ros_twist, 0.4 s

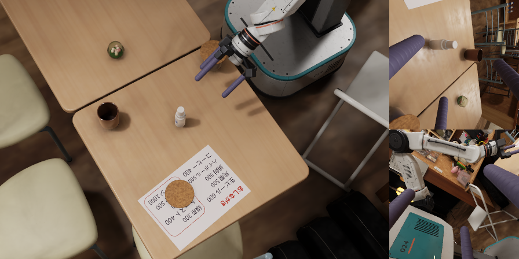R 447 -109 1129, -9 99 -7, 99 8 -14, 116. L 685 317 881, 78 5 -63, 63 2 78, 116. Camera 1214 939 2398, -25 -31 -92, -85 53 5

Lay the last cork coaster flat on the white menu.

right_twist: {linear: {x: 0.000, y: 0.000, z: 0.000}, angular: {x: 0.00, y: 0.00, z: 0.00}}
right_gripper: {position: 0.116}
left_twist: {linear: {x: -0.163, y: -0.162, z: -0.022}, angular: {x: -0.01, y: 0.11, z: -0.16}}
left_gripper: {position: 0.116}
